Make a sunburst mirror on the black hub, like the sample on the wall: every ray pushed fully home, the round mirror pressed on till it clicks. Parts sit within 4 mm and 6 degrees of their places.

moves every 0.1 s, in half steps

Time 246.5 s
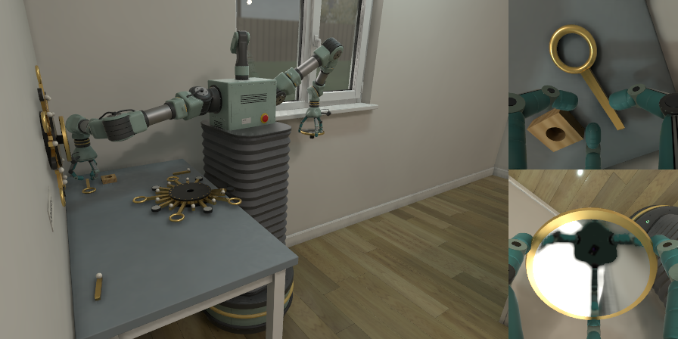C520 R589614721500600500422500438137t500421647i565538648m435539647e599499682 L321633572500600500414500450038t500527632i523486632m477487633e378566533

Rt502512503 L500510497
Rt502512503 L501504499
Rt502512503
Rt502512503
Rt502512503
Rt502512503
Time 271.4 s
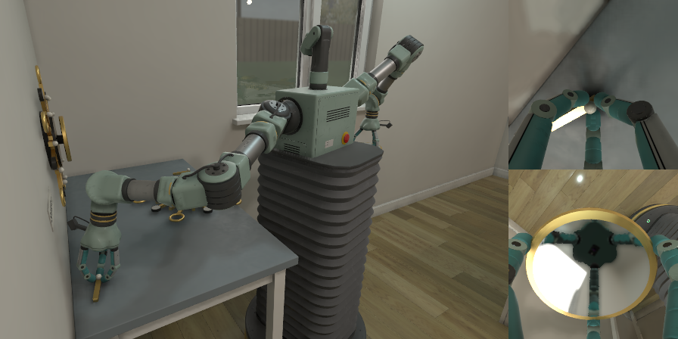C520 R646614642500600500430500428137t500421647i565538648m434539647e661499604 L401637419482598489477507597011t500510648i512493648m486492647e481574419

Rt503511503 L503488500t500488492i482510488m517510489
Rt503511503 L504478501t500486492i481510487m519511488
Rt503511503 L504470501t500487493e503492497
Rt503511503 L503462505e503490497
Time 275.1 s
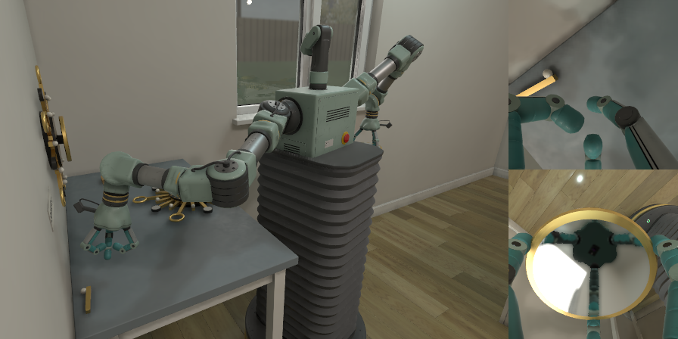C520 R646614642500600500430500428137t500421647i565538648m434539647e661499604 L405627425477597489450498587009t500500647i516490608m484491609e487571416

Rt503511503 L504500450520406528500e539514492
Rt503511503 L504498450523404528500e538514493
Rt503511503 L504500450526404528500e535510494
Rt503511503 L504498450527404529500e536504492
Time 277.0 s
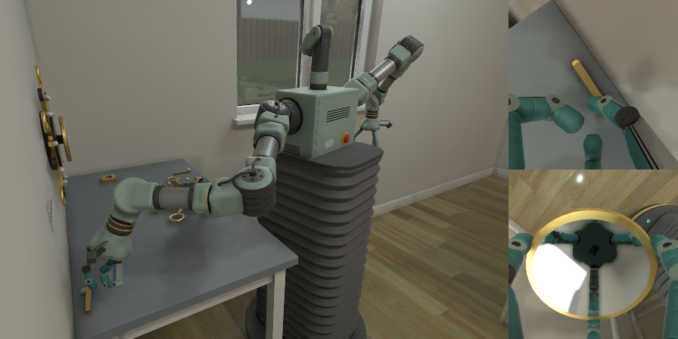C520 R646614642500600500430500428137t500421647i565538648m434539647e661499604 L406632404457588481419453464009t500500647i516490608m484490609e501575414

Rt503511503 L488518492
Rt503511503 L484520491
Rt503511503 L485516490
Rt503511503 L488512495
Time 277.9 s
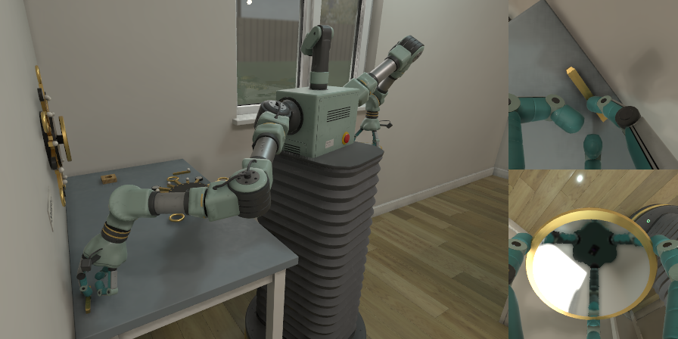C520 R646615643500600500430500428137t500421647i565538648m434539647e661499604 L404635402457588481420453464009t500500646i516490608m484490609e498577415

Rt503511503 L506504502
Rt503511503 L510504504
Rt503511503 L512504505t500499500
Rt503511503 L512504505t500498500
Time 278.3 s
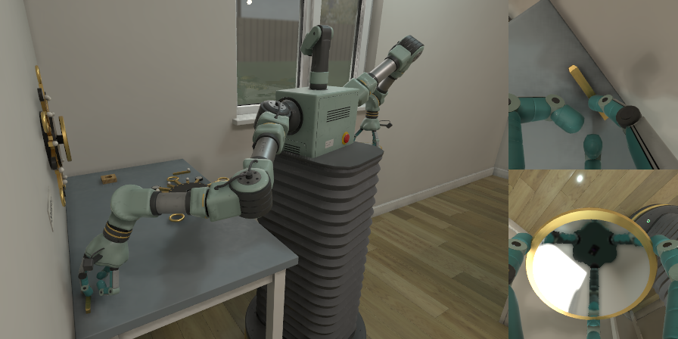C520 R646615642500600500430500428137t500421647i565538648m434539647e661499604 L405635403457588481420453464011t500502648i516490608m484490609e500577414

Rt503511503 L512504505t500497499
Rt503511503 L512504505t500496499
Rt503511503 L512504505
Rt503511503 L510498504
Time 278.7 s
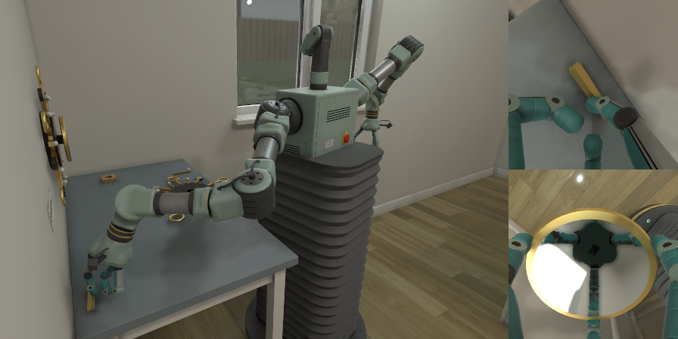C520 R646614642500600500430500428137t500421647i565538648m434539647e661499604 L407636404457588481419453464010t500499647i516490608m484490609e501577414

Rt503511503 L512490505t500501500
Rt503511503 L512482505
Rt503511503 L509474505
Rt503511503 L506470502
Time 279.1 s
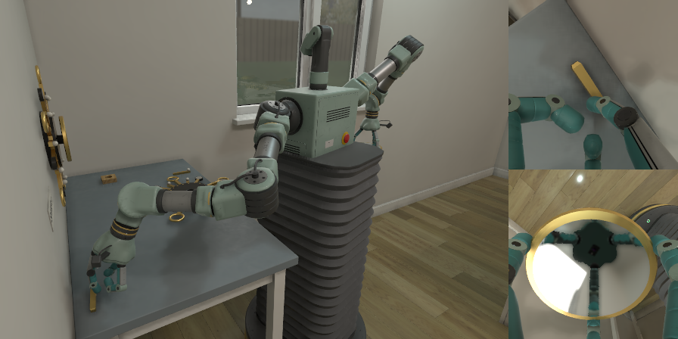C520 R646614642500600500430500428137t500421647i565538648m434539647e661499604 L408634404457588481419453464010t500500647i516490608m484490609e503575414

Rt503511503 L503476503
Rt503511503 L501486501
Rt503511503 L500494500
Rt503511503
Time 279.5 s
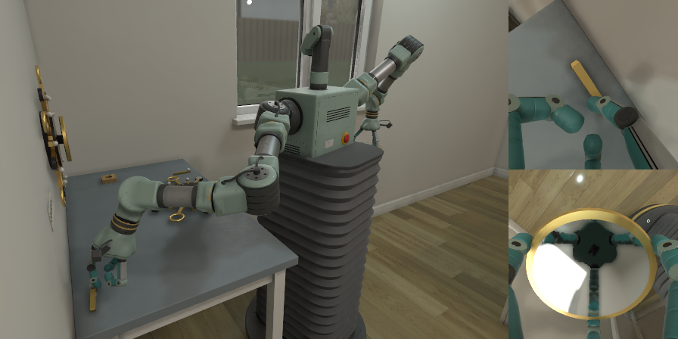C520 R646614642500600500430500428137t500421647i565538648m434539647e661499604 L409631405457588481419453464009t500500647i516490608m484490609e503574413

Rt503511503
Rt503511503
Rt503511503 L496504499
R500498500499500499500t503511503 L486516495
Rt503511503 L475528492e478524510
Rt503511503 L471530490
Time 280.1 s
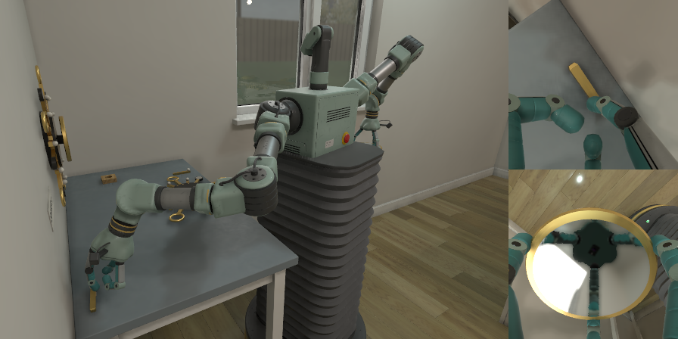C520 R646615642500600500430500428137t500421647i565538648m434539647e661499605 L407633404457588481419453464009t500500647i516490608m484490609e502575414

Rt503511503 L477526493499498501500
Rt503511503
Rt503511503
Rt503511503 L506506502
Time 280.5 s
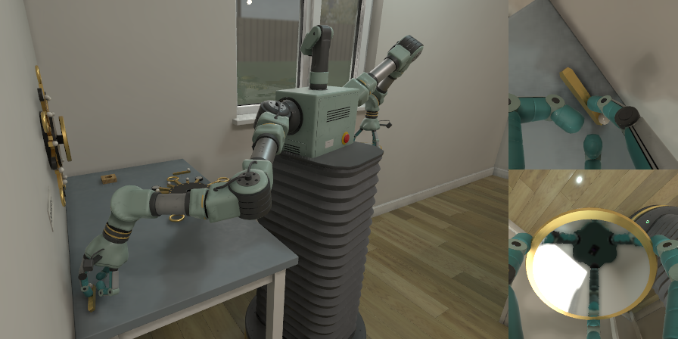C520 R646615642500600500430500428137t500421647i565538648m434539647e661499605 L404636403457588480420452463010t500501647i516490608m484490609e499577415

Rt503511503 L517504507
Rt503511503 L535502515t500499499e532486491
Rt503511503 L552502522501500499500e547472486
Rt503511503 L563502526t500497498e554462484
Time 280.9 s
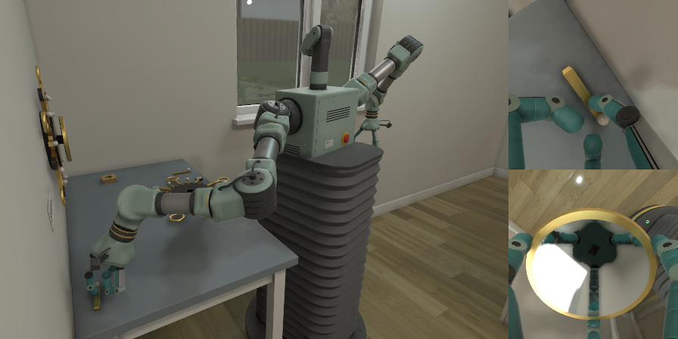C520 R646614642500600500430500428137t500421647i565538648m434539647e661499605 L408636405457588480420452464011t500502648i516490608m484490609e503576414

Rt503511503 L560502523t500496498e547462486
Rt503511503 L545502518e533466489
Rt503511503 L526500510e518468492
Rt503511503 L507494504e502472494
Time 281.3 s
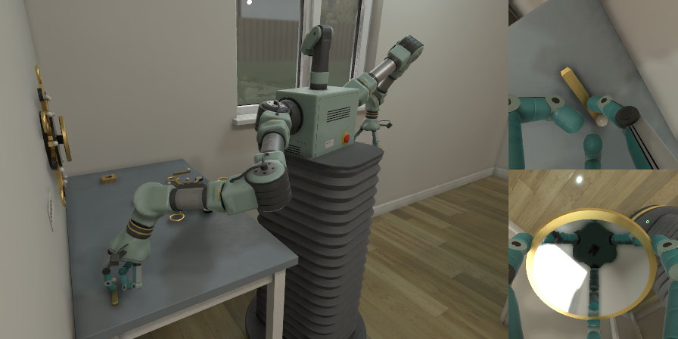C520 R646615642500600500430500428137t500421647i565538648m434539647e661499605 L416636408457588480420452463010t500500647i516490608m484490609e509570412

Rt503511503 L500482500t500497499e497468495
Rt503511503 L496464499e497466495
Rt503511503 L497452500t500500501e502464494
Rt503511503 L500450500t500502501e504470496
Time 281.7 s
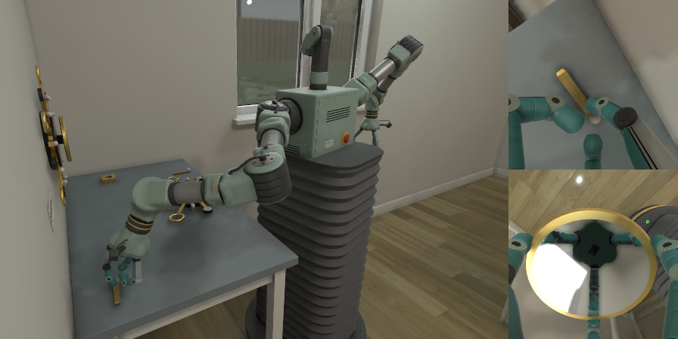C520 R646614642500600500430500428137t500421647i565538648m434539647e661499605 L416632408457588480420453463011t500498646i516490608m484490609e509565411

Rt503511503 L501458501e503478497
Rt503511503 L500472500
Rt503511503
Rt503511503
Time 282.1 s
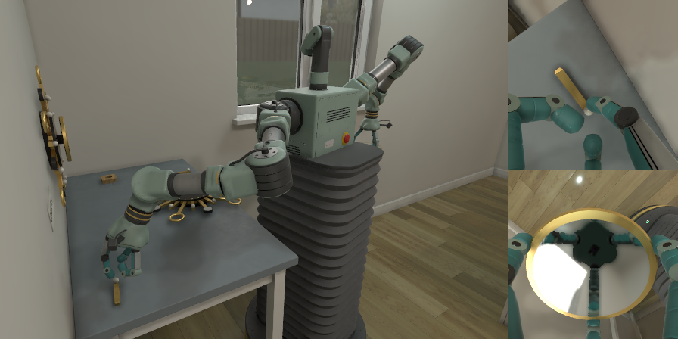C520 R646615642500600500430500428137t500421647i565538648m434539647e661499605 L416627408457588481420453463009t500500647i516490608m484490609e509562411

Rt503511503
Rt503511503
Rt503511503
Rt503511503 Lt500510504i503499510m497499509
Rt503511503 Lt500532508i515491529m484491529
Rt503511503 Lt500562505i538478538m461478538
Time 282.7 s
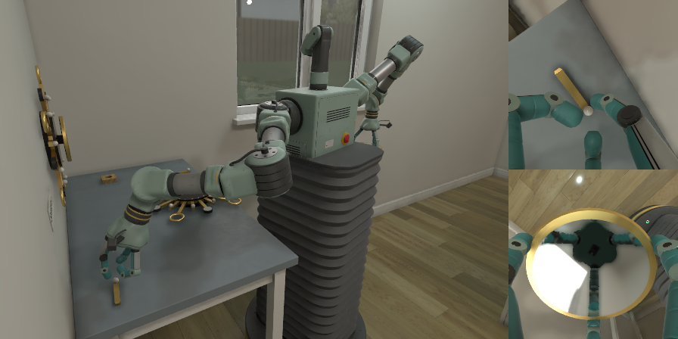C520 R646615642500600500430500428137t500421647i565538648m434539647e661499605 L416627408457588481420453463021t500511651i520489620m481489620e509562411

Rt503511503 Lt500569497i546473528m454473528
Rt503511503 Li540477511m460477510
Rt503511503
Rt503511503 Lt500509496i510495498m490494498
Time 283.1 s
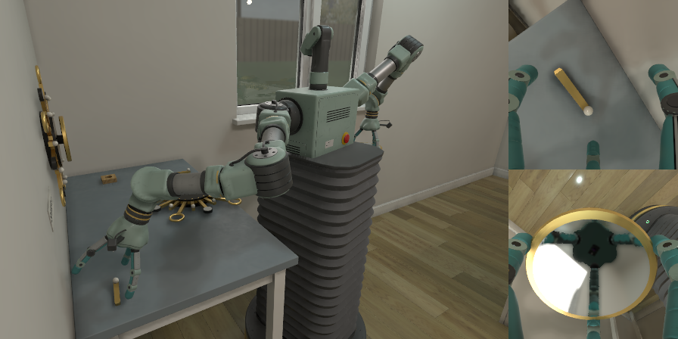C520 R646614642500600500430500428137t500421647i565538648m434539647e661499605 L416627408457588481420453463141t500578649i568461648m432461647e509562411

Rt503511503
Rt503511503 Lt500498499i498501500m503502500
Rt503511503 L500500500499502499500t500488500i490506500m511506500
Rt503511503 L499500501498508496500t500487500i490506500
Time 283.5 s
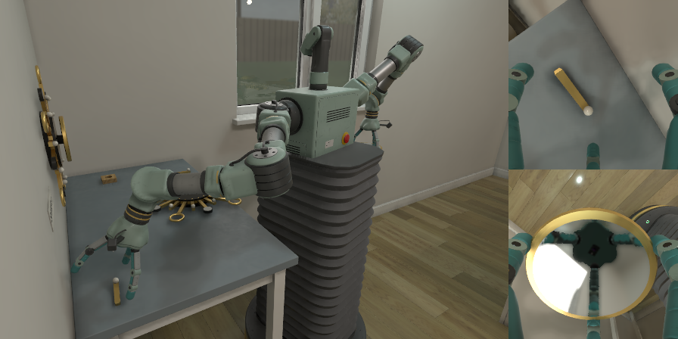C520 R646615642500600500430500428137t500421647i565538648m434539647e661499605 L416627408457588481420453463138t500577647i567461647m434462647e509562411

Rt503511503 L499500504494518492500t500490499i491505499m509505499
Rt503511503 L498500506491530486500t500494499i491505499m509506499
Rt503511503 L498500506487540481500t500496500i490505500m510506500
Rt503511503 L498500506486548477500t500495500i489506500m511506500
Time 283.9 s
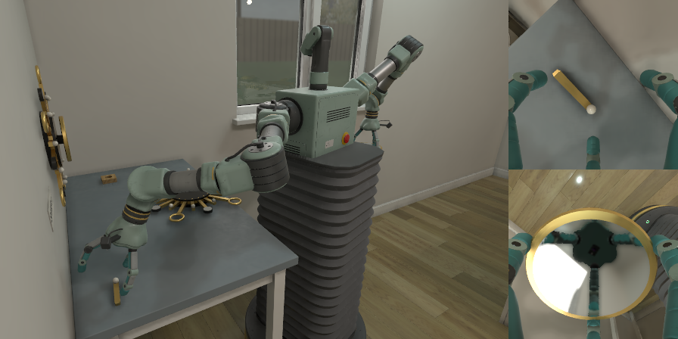C520 R646615642500600500430500428137t500421647i565538648m434539647e661499605 L415627409460590482413457477111t500565646i554469646m446469646e506558410

Rt503511503 L496498504487552475500t500494500i489506500m511506500
Rt503511503 L496498507487554475500t500492500i490506500m511506500e462464504
Rt503511503 L495498506489554477500t500492500i490506500m511506500e462470507
Rt503511503 L495498509489554477500t500492500i490506500m511506500e468472506
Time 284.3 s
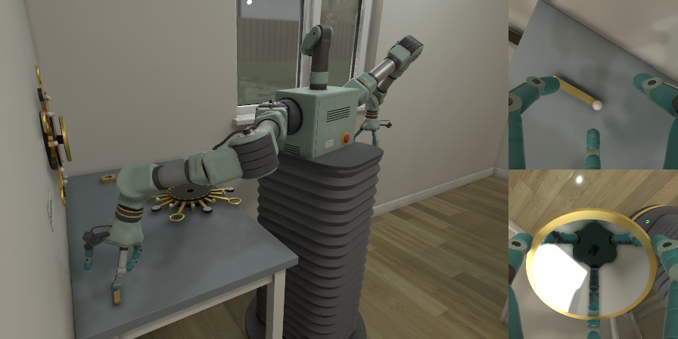C520 R646614642500600500430500428137t500421647i565538648m434539647e661499605 L415627410469594486405470508086t500557647i542475647m459476646e500551411

Rt503511503 L496498507490556478500t500492500i490506500m510506500
Rt503511503 L496496507492556479500t500491500i490506500m510506500
Rt503511503 L496498507493556478500t500489500i490506500m510506500
Rt503511503 L496498507494556479500t500488500i495503500m504503500
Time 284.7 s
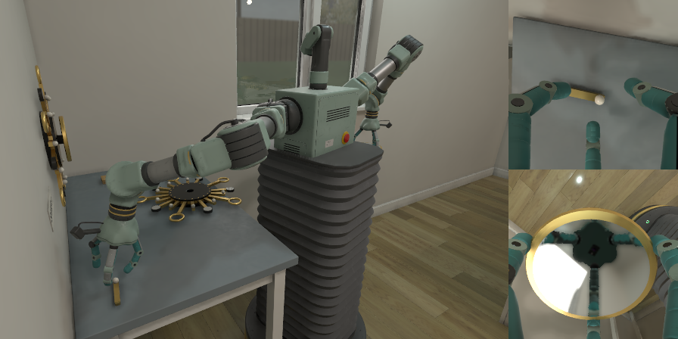C520 R646614642500600500430500428137t500421647i565538648m434539647e661498605 L415628411477597490410483539061t500546647i531482647m471483646e494547412

Rt503511503 L496498507494556479500t500488500i496503500m504502500
Rt503511503 L496496507496558480500t500488500i497502500m502501500e467488511
Rt503511503 L496496507497558482500t500498499i496502499m504502499
Rt503511503 L496496507500558482500t500495498i489506497m510506497
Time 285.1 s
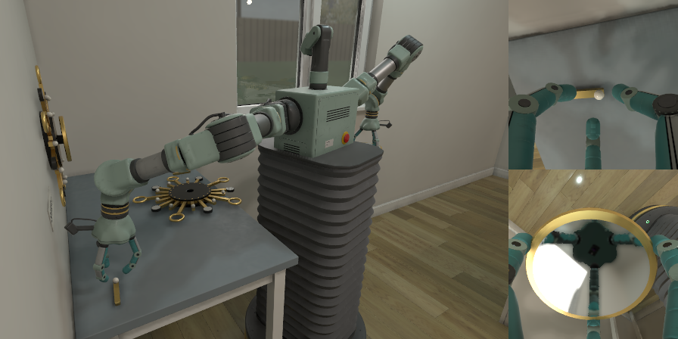C520 R646615642500600500430500428137t500421647i565538648m434539647e661499605 L414627412486599493426494567046t500533647i526485646m475485646e488544414

Rt503511503 L496498507502558483500t500499500i499500500m501501500
Rt503511503 L498498506502558483500t500492499i494504498m506503498
Rt503511503 L498500506503556484500t500500501i504498502m495497502
Rt503511503 L498502506503552484500t500499500i499500500m499500500
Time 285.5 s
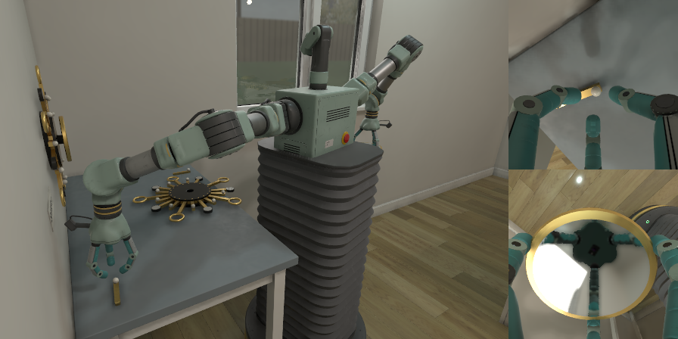C520 R646614642500600500430500428137t500421647i565538648m434539647e661499605 L414627413494600498452499588035t500528646i521488645m480488645e482542416

Rt503511503 L498510506502542489500t500501501i504497502m495497502
Rt503511503 L499516504502532491500e479510508
Rt503511503 L500518503e486516504
Rt503511503 L501516501501508499500
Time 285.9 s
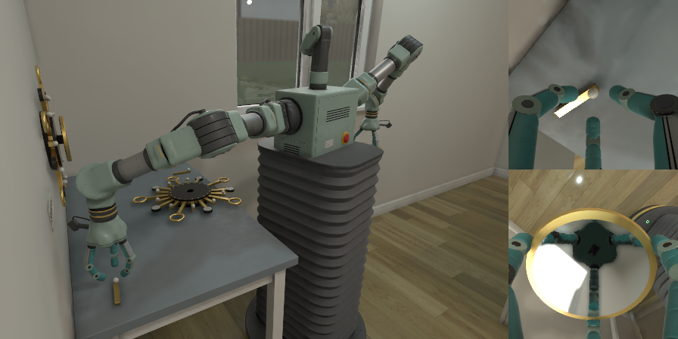C520 R646615642500600500430500428137t500421647i565538648m434539647e661499605 L414630414500600500471500596042t500529646i524486647m475486647e478544418

Rt503511503 L501510499i501500500
Rt503511503
Rt503511503
Rt503511503
Rt503511503
Rt503511503
Rt503511503
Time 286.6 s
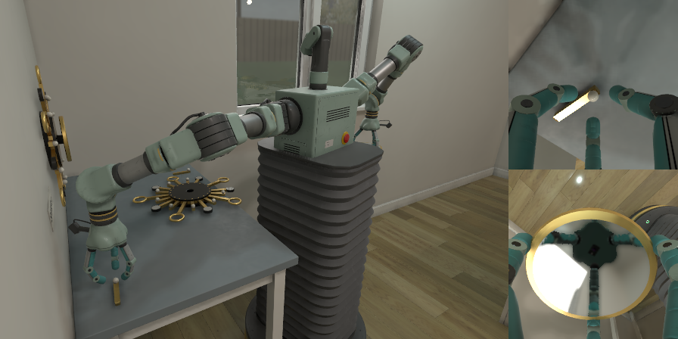C520 R646614642500600500430500428137t500421647i565538648m434539647e661499605 L414632414500600500472500596042t500529647i525486647m475485647e478545418

Rt503511503
Rt503511503
Rt503511503
Rt503511503
Rt503511503
Rt503511503 L501502501t500495500i495503500m505503500
R501498501501500501500t503511503 L501514501
Rt503511503 L501522501t500495500i495503500
Rt503511503 L500526500t500495500i495503500m505503500
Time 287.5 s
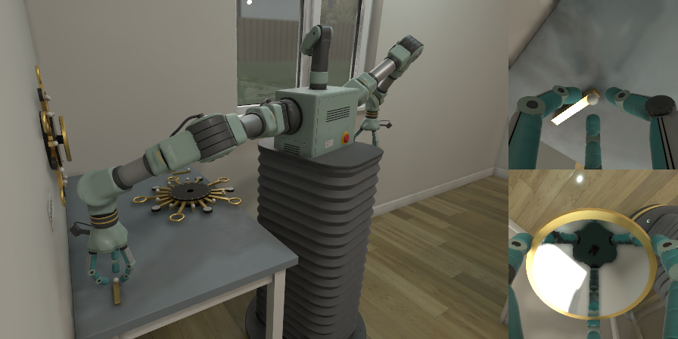C520 R646615642500600500430500428137t500421647i565538648m434539647e661499604 L414634414500600500471500596032t500524647i520488647m480488647e477545418

R500496500t503511503 L500520500t500495500i495503500m505503500
Rt503511503 L500512500t500495500i495503500m505503500
Rt503511503 Lt500495500i494503500m505503500
Rt503511503 Lt500495500i494503499m505503499
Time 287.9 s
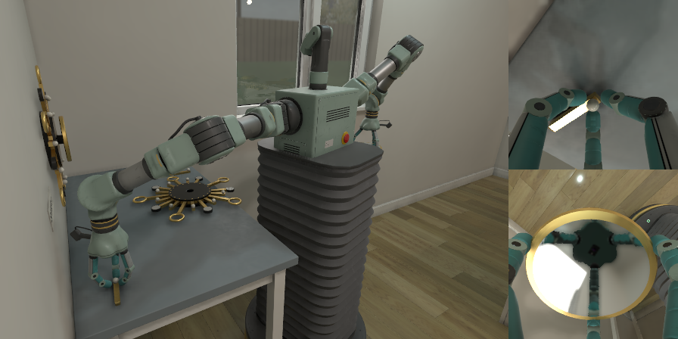C520 R646614642500600500430500428137t500421647i565538648m434539647e661499604 L414636414500600500472500596019t500518647i514492647m485491647e476547418

Rt503511503 Lt500495500i494503499m505503499
Rt503511503 Lt500495500i495503500m505503500
Rt503511503 Lt500495500i496503500m502501500
Rt503511503 Lt500496498i494504497m505503497
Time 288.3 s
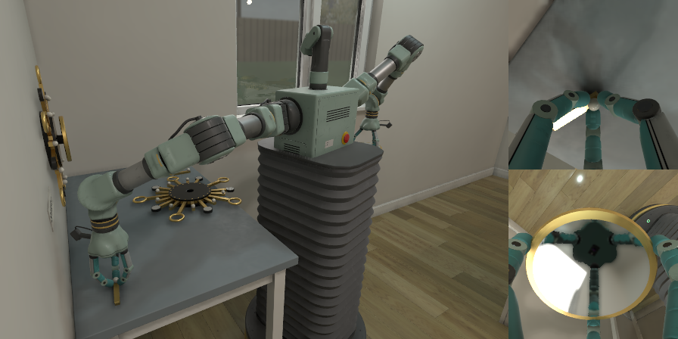C520 R646614643500600500430500428137t500421647i565538648m434539647e661499604 L414636414500600500472500596012t500514648i511493648m488493647e476547418

Rt503511503 L500492500t500491495i487508491m513507492
Rt503511503 L500482500t500486491i481511486m519511487
Rt503511503 L502464504
Rt503511503 L504448514
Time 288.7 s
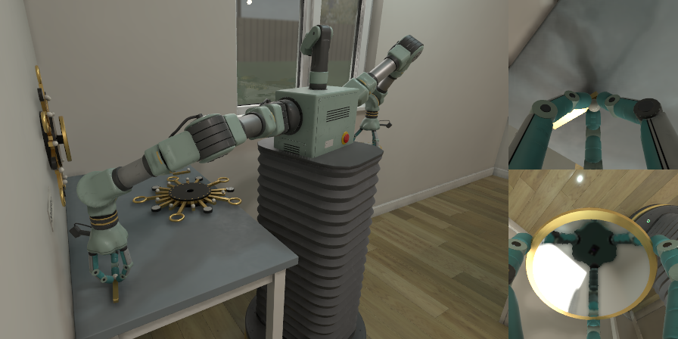C520 R646614642500600500430500428137t500421647i565538648m434539647e661499604 L414633414500600500471500596009t500513646i510494646m489494646e477545418

Rt503511503 L510444540500504500500t500487493i483510488
Rt503511503 L519452578499510499500e521472494
Rt503511503 L527468617499516499500e517478496
Rt503511503 L533482647500520500500e506486500
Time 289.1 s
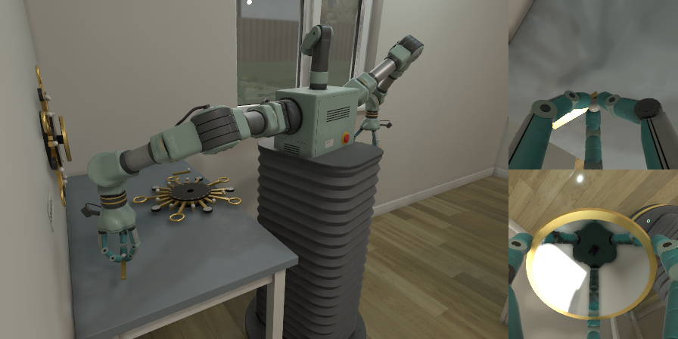C520 R646614642500600500430500428137t500421647i565538648m434539647e661499604 L416626428500600499477500597009t500513646i510494646m489494646e480541417

Rt503511503 L537492661500520500500e490494505
Rt503511503 L539496668501520499500e475504510
Rt503511503 L537498669501522499500e459510517
Rt503511503 L537498669501522499500e443516525
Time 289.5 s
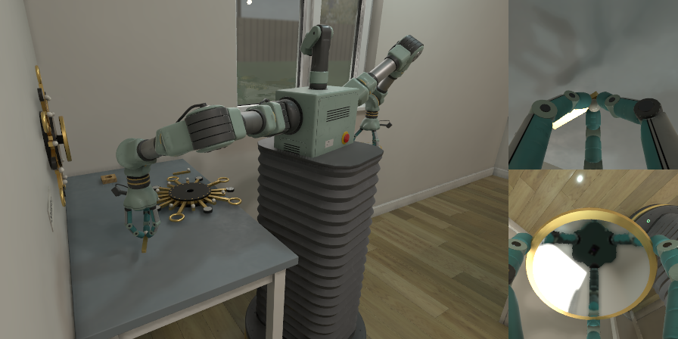C520 R646614643500600500430500428137t500421647i565538648m434539647e661498604 L422626456500600499489501599009t500513646i510494646m489494646e477540419

Rt503511503 L537498669501522499500e430522534
Rt503511503 L539498670501522501500e420530542
Rt503511503 L539498670501522501500
Rt503511503 L539498668501522501500
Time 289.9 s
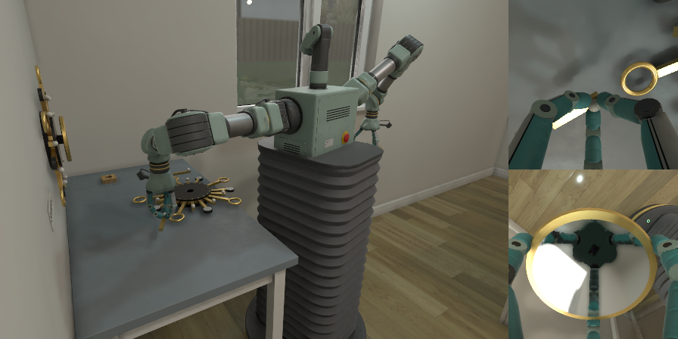C520 R646614643500600500430500428137t500421647i565538648m434539647e661498605 L429625484500600500502500600009t500513646i510494646m489494646e465545425

Rt502511503 L539498668501522499500
R501498499t502511503 L539498668501522499500
Rt502511503 L540498669501522499500
Rt502511503 L540498669501522499500
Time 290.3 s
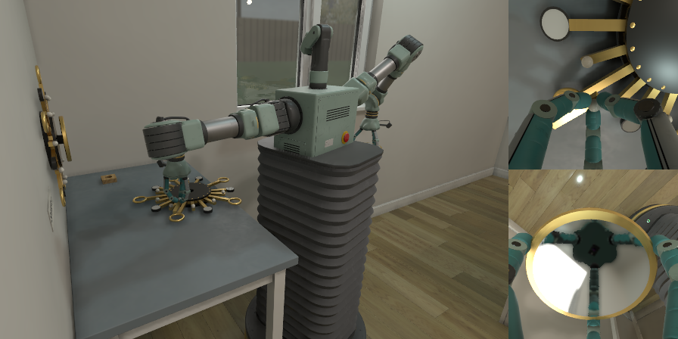C520 R646614643500600500430500428137t500421647i565538648m434539647e661498605 L435626512500600500515500599009t500513646i510494646m489494646e446553441

Rt502511503 L539498668501522499500
Rt502511503 L539498668501522501500
Rt502511503 L539498668501522501500
Rt502511503 L539498668501522501500
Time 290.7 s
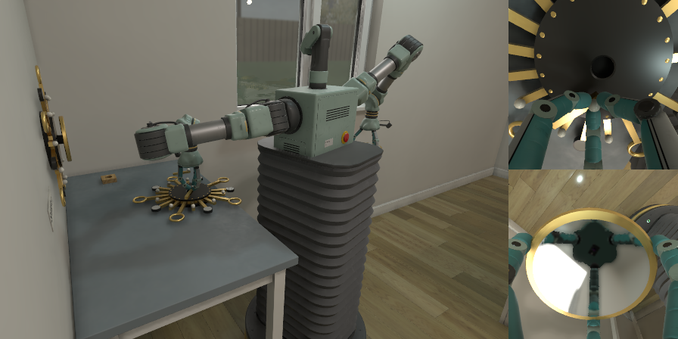C520 R646615643500600500430500428137t500421647i565538648m434539647e661498605 L441626540500600500527500596009t500513646i510494646m489494646e430562468

Rt502511503 L539496668500522500500
Rt502511503 L540498666500522500500i483509489
Rt502511503 L539498665500522500500
Rt502511503 L538502659503522500500
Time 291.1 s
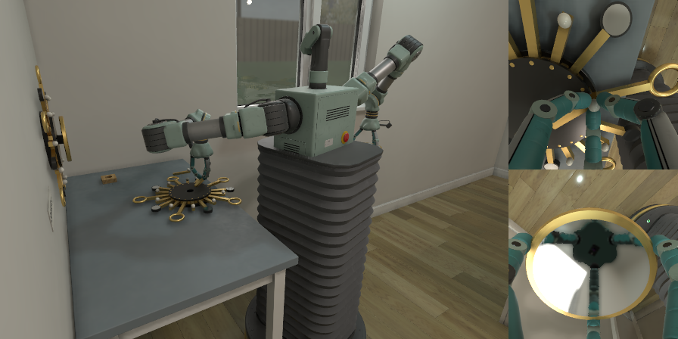C520 R646615643500600500430500428137t500421647i565538648m434539647e661498604 L447626569500600499539501592009t500513646i510494646m489494646e424566499

Rt502511503 L533510638503518500500
Rt502511503 L526524603503514500500
Rt502511503 L515532564501508501500
Rt502511503 L508534531
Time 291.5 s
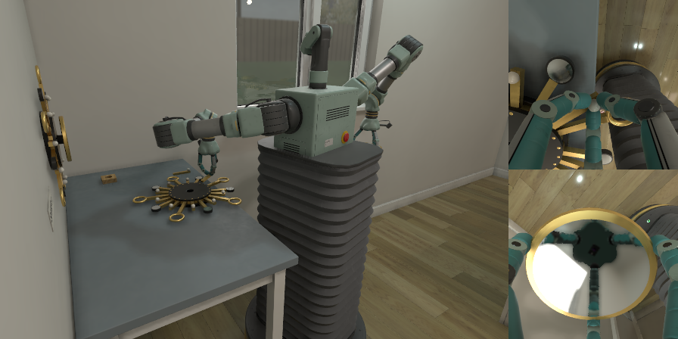C520 R646615643500600500430500428137t500421647i565538648m434539647e661498604 L451630586500600500546500589009t500513646i510494646m489494646e427569519

Rt502511503 L503526508
Rt502511503
Rt502511503 L500504497
Rt502511503
Rt502511503
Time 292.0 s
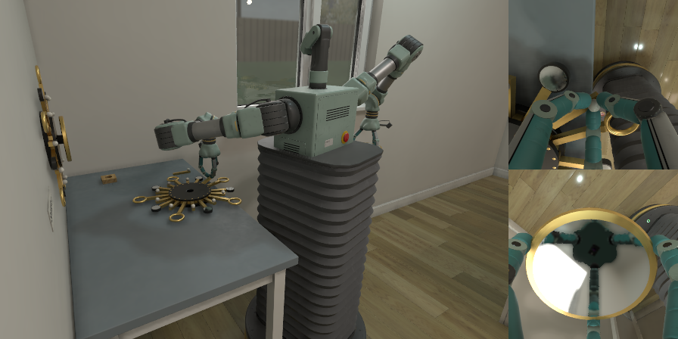C520 R646615643500600500430500428137t500421647i565538648m434539647e661498604 L452633587500600500546500589009t500513646i510494646m489494646e427571521

Rt502511503
Rt502511503
Rt502511503
Rt502511503
R500494494t502511503 L500498494
Rt502511503
Rt502511503
Rt502511503
Rt502511503
Rt502511503
Rt502511503 L498496496
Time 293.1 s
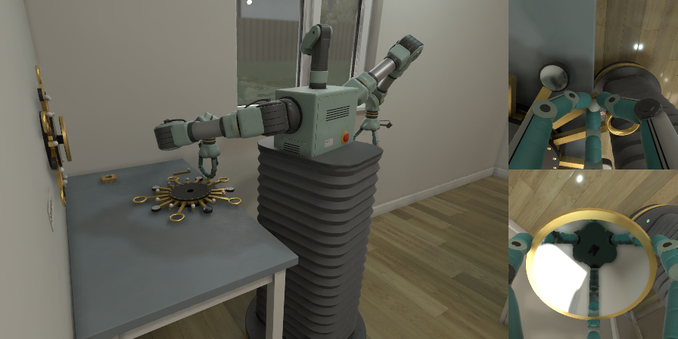C520 R646614642500600500430500428137t500421647i565538648m434539647e661498604 L451633586500600500546500589009t500513646i510494646m489494646e427571520

Rt502511503 L495496493499498499500
Rt502511503 L491498486497494497500
Rt502511503 L490500484
Rt502511503 L492504482
